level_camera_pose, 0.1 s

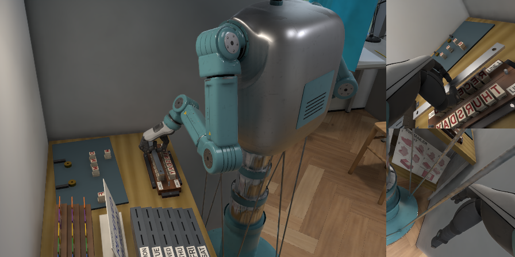R 279 874 1327, 15 99 -1, -98 15 9, 96, tips 15 -12 123, 21 106 124, 4 106 125. L -90 799 1087, 0 100 1, 96 0 28, 6, tips 18 -32 107, 18 -60 108, 7 -45 63. Base. Camera 869, 4 53 85, 100 -7 0
R570719582515599499402515509096t500500500i500500500m500500500 L478700522500600501596500528006t500500500i500500500m500500500 B500500500

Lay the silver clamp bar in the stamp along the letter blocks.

L484702521500600500596500527000t500494496i501507497
